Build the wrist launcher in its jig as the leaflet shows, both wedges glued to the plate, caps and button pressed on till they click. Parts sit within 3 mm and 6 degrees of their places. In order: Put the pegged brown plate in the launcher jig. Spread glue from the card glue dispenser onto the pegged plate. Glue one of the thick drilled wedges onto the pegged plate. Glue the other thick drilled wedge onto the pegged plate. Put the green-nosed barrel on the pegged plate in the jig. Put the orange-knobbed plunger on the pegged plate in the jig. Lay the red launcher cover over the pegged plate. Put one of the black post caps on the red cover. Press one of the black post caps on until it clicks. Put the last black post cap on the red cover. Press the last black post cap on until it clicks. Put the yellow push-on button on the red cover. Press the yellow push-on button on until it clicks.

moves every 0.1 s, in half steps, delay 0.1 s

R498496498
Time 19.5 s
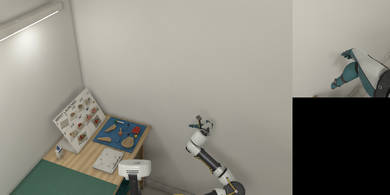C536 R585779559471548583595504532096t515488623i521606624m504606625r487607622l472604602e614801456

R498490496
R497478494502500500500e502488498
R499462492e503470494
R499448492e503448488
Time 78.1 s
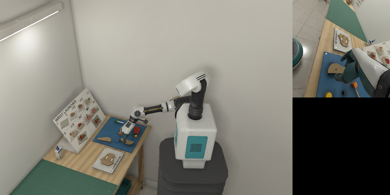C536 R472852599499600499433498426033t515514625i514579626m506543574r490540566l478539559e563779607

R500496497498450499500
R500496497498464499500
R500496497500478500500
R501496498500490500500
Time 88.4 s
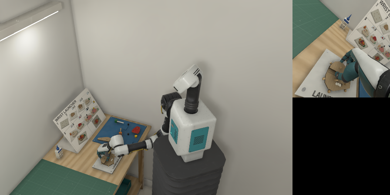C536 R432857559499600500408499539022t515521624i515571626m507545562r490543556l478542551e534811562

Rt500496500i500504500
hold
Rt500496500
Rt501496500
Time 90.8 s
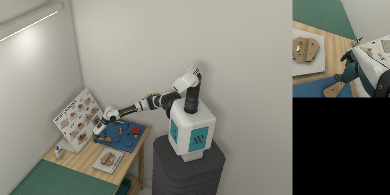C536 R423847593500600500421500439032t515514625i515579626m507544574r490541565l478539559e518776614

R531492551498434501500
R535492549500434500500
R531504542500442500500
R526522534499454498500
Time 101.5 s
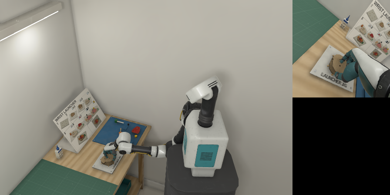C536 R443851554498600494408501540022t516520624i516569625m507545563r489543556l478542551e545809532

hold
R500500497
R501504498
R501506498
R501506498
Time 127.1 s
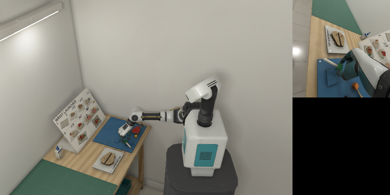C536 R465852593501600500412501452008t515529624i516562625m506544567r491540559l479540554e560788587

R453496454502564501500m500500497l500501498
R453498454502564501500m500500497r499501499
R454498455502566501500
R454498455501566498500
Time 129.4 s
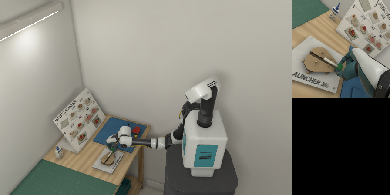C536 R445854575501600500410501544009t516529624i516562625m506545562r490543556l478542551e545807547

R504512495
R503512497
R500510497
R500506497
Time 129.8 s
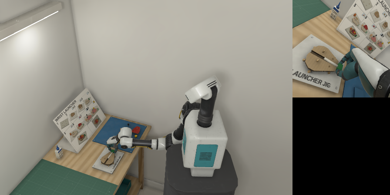C536 R446857575500600499410501544009t516529624i516562625m506545562r490543556l478542551e545808546

R498502496
Rt501509498i501492498
R501496496t500503499i500497499
Rt500499500i500501500
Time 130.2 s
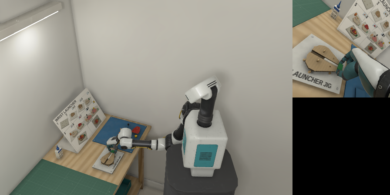C536 R445858575500600499410501544009t515529624i516562626m506545562r490543556l478542551e545808546

Rt501497500i500503500
R501496498t501495500i500505500
Rt501494500i500507500m500499505r500498504l500498504
Rt500495500i500505500m500499506r500499503l500499503
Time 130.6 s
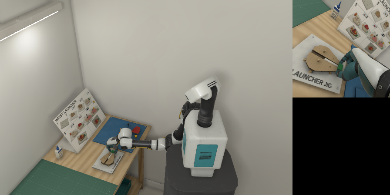C536 R445858574500600499410501544015t516526624i516566626m506545562r490543556l478542551e545808546

Rm500500506r500498507l501498506
Rt499501500m500500506r500500504l501500503
R501496498m500500505r500500504l500500503
Ri499499500m500499504r500500502l500500502
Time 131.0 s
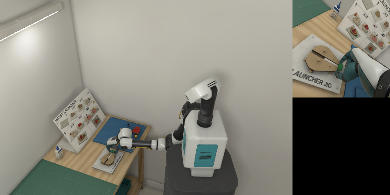C536 R445858574500600499410501544020t515523624i516570626m506544571r490541563l479540556e545808546

Rm500500502r500500502
hold
Rm500500501r500499501l500500501
Rr500499501
Rr500499501
R501484498l501499501
R503464500
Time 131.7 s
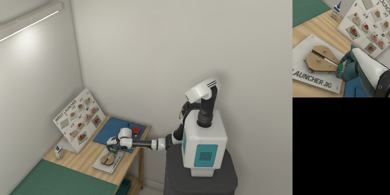C536 R445857574500600499410501544018t515524624i515570626m507543574r490540566l478540559e546808546

R506452518500494500500i500501500
R515452550500484500500
R522464578500478500500
R526480595500474500500
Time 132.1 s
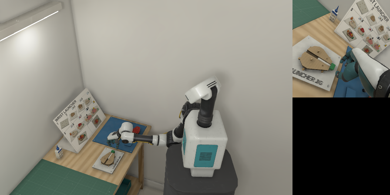C536 R447849581500600499407500538018t515524624i515571626m507543574r490540566l479539560e547806552

R527492600500472500500i500499500
R527494600500470500500
R527494597500472500500
R525492599500472500500
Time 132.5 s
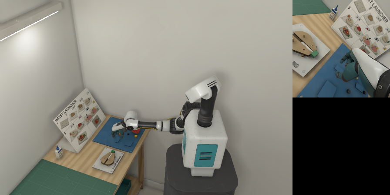C536 R454848604501600500401501516018t515524624i515570626m507543574r490540566l479539560e555795579

R525494593500474500500
R523496586500476503500
R517504563500482503500
R509512532500490500500
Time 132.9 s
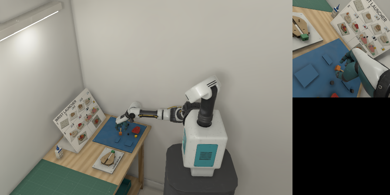C536 R459848621500600500400500501018t515524624i515570626m507543574r490540566l479539560e555786588

R503514508
hold
hold
hold
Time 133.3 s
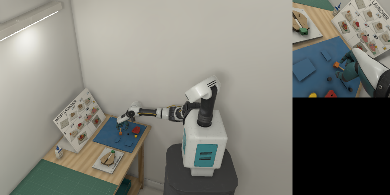C536 R459850623500600499400500498018t515524624i515570626m507543574r490540566l479539560e553785589

hold
hold
R490510496
R478522494
R477530493
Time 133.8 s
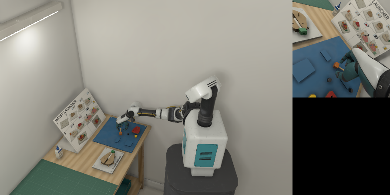C536 R458852623500600499400500498018t515524624i515570626m507543574r490540566l479539560e552785588

R484532494502500501500
R493524496
R500512497t500504500i500494500
R501502498
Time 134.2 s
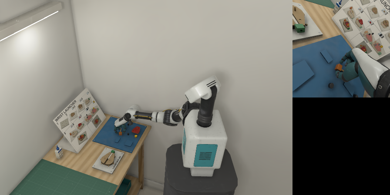C536 R455858623500600500400500498017t515524624i515569626m507543574r490540566l479539560e544788583

R504500498t500504500i500494500
Rt500504500i501493500
Rt500504500i501494500
Rt500500499i500497499
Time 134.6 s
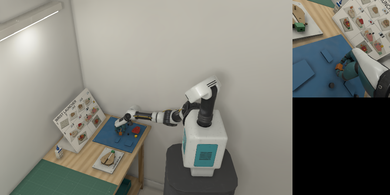C536 R455859623499600500400499498010t515528624i515563626m507543574r490540566l479539560e544788583

Rt501505499i501494498m500500499r500500499l500500499
Rt501510498i501490497m500500497r500500497l500500497
Rt501513497i502489496l501500497
R500496497m500500497r500500497
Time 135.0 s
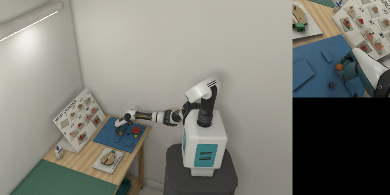C536 R455859623500600500400499498009t515528624i515561626m507544572r490540564l479539558e544788583

Rt501513496i502488496m500500497r500500497l501501497
Rt501513497m500500497
Rt501512497m500500497r500500497l500500498
Rm500500497r500500497l500500498
R503496497
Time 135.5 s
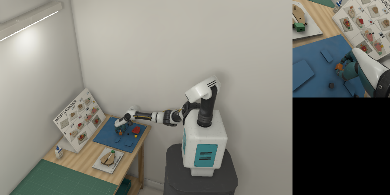C536 R455859623500600500400500498008t515529624i516561625m507544568r490540560l479540554e544788583

Rm500500497r500501498l500501498
hold
hold
R502468494m500501498r499501499l500501499
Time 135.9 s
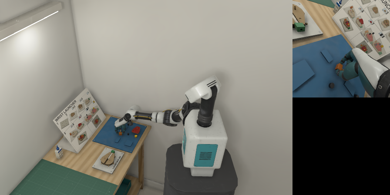C536 R455859623499600500400499498008t515529624i516561625m507544565r491540558l479540552e544788583

R498444485500502500500
R488442450500508500500
R480460414500514500500r500502499
R472476389500518500500
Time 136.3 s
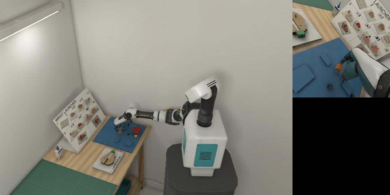C536 R453850617500600500400500502009t515529624i516561625m507545563r490541557l478541551e550790582

R471486382500518500500
R469492380500518500500
R468492382500520500500
R468492385500520500500
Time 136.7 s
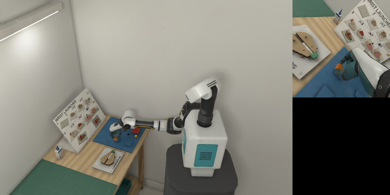C536 R448848596500600500401500513009t515529624i516561625m507545563r490543556l478541551e549798571

R469492383500518500500
R471492382500518500500
R471492382500518500500
R471492384502518501500
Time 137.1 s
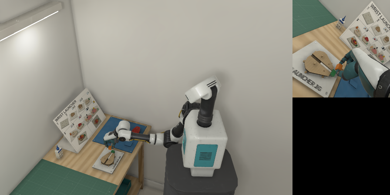C536 R439847570499600500404500528009t515529624i516561625m507545563r490543556l478541551e540807543

R471496387502518501500
R475510404500516500500
R482524429500512500500
R493528462
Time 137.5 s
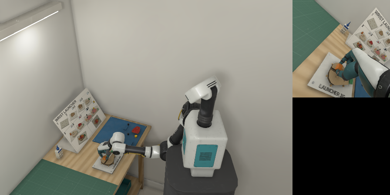C536 R434847550499600500408499538009t515529624i516561625m507545563r490543556l478541551e535806527

R499522486
R501512498
R502504501
R501500498
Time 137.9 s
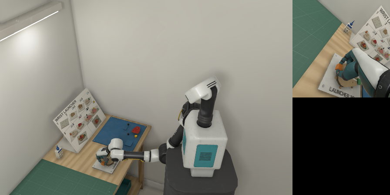C536 R432852546499600500409499541009t515529624i516561625m507545563r490543556l478541551e534806523

hold
hold
R501498498
hold
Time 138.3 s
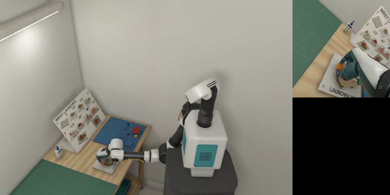C536 R432853546499600500409499541009t515529624i516561625m507545563r490543556l478541551e534806523

hold
hold
R504504498
R506512500500502500500
R506516500
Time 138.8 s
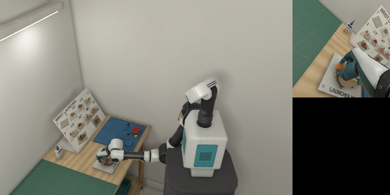C536 R432854546499600500409499541009t515529624i516561625m507545563r490543556l478541551e534806523

R501512498
R501510498
R502506501
hold
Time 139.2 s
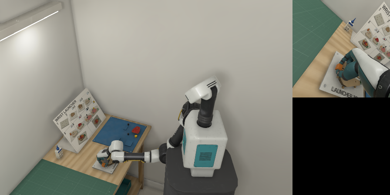C536 R433857546499600500409499542009t515529624i516561625m507545563r490543556l478541551e534806524

R503498500t502509498i501491498
Rt500503499i500497499
R504496498t500499500i500501500
Rt500497500i500503500
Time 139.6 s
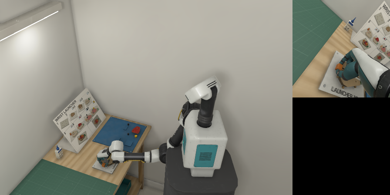C536 R433857546499600500409499542009t515529624i515562626m507545563r490543556l478541551e534806524

Rt500495500i500505500
Rt500494500i500507499m500499505r500499502l500500503
Rt500497500i500505500m500499504r500498506l500499503
Rm500498508r500499504l501498506
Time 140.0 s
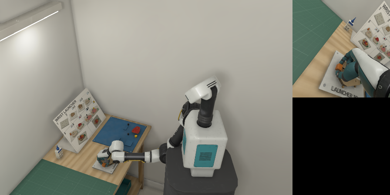C536 R433857546499600500409499542017t515524624i515567625m507544564r490543557l478541552e535806524

Rt500501500m499500506
Rm499500506r500500502l500500503
Rm500500502l500500502
R501494498m500500502r500500502l500500502
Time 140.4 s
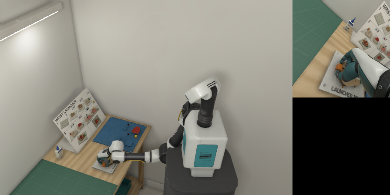C536 R433857546499600500409499542018t515523624i515570626m506543572r490541561l479539557e535806524

Rr500500502
Rr500500502
Rr500500502
hold
R503486500r500499501
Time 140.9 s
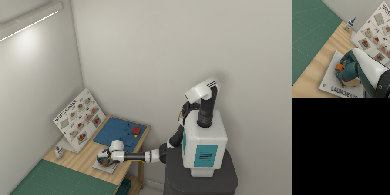C536 R433857546499600500409499542018t515524624i515570626m506543574r490541565l479539559e535806524

R503464500r500499501
R514450517t500488500i500511500
R530454548t500482500i500518500
R548470576500498500500t500484500
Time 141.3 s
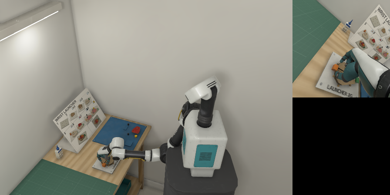C536 R435850549499600500409499542027t515518624i515576626m506543574r490540566l479539559e536806524

R554484590
R558494595500498500500
R556498594500498500500
R555498593500498500500
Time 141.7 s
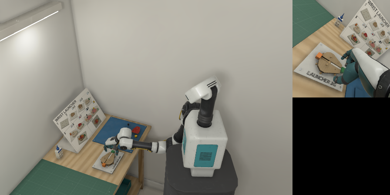C536 R446848567499600500409499540045t515505624i515588626m506543574r490540566l479539559e546809540

R556498591500498500500
R556498591500496500500
R556498594
R556498594500498500500
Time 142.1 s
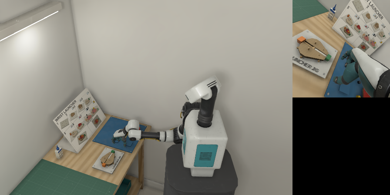C536 R458848586499600500408499538045t515505624i515588626m506543574r490540566l479539559e559805560

R556498591500498500500
R555498593
R555498593500498500500
R556498594
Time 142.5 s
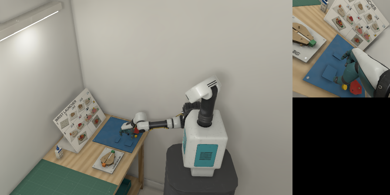C536 R471849608499600500407499537045t515505624i515588626m506543574r490540566l479539559e574789586

R556498594502498501500
R553500588
R548500582500498500500
R535504560
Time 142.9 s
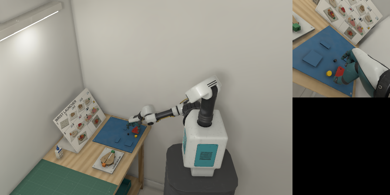C536 R482849624498600500407498536045t515505624i515588626m506543574r490540566l479539559e579774597

R519514533
R508516509
R501508498
hold
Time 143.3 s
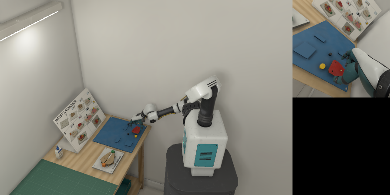C536 R486852630498600500407498536045t515505624i515588626m506543574r490540566l479539559e579771599

hold
hold
hold
R499516502501502498500
R497532503501504498500
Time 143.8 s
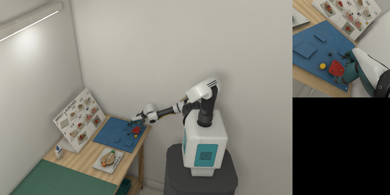C536 R485853631498600500407499536045t515505624i515588626m506543574r490540566l479539559e579773598

R497534500
R498522499t500505500i500497500
R500512497
R500504497t500505500i500497500
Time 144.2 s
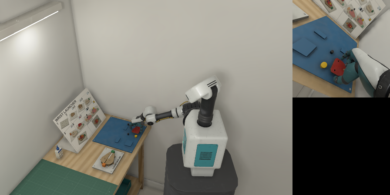C536 R485859631499600500407499537042t515508624i515587626m506543574r490540566l479539559e577779594

Rt500504500i500496500
Rt500504500
Ri500496500
Rt500499500i500499500
Rt500504500i500495500m500500499r500500499
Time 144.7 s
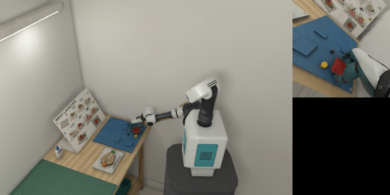C536 R485860631499600500407499537036t515512624i515583626m506543574r490540566l479539559e577780593

Rt500509499i500491499m500500497r500500497l500500497
Rt501512499i501489499l501500497
Rm500500497r500500497
Rt501513499i501488499m500500497r500500497l501501498
Rm500500497l500500498
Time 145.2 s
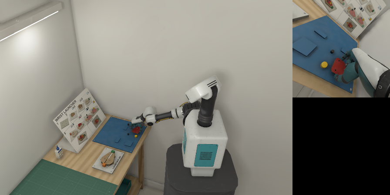C536 R485860631499600500407499537034t515513624i516581626m506543571r490540563l479540557e577780593

Rm500500497r500500497l500500498
R498498499m500500497r500500497l500500498
hold
Rm500500497r500501498l500501498
